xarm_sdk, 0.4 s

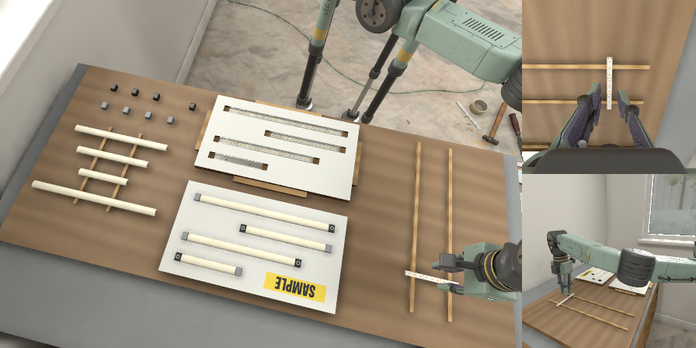R 786 261 82, 0 0 -100, 100 8 0, 26. Base. Camera 947 -102 737, -36 -9 -93, -30 95 3
arm.set_servo_cartesian([786.1, 261.1, 82.2, -179.9, 0.3, 94.6])
arm.set_gripper_position(188)
base.move(0.0, 0.0, 0.0)

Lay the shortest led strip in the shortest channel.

arm.set_servo_cartesian([786.9, 261.6, 73.5, -180.1, 0.0, 94.6])
base.move(-0.1, -0.1, 0.0)
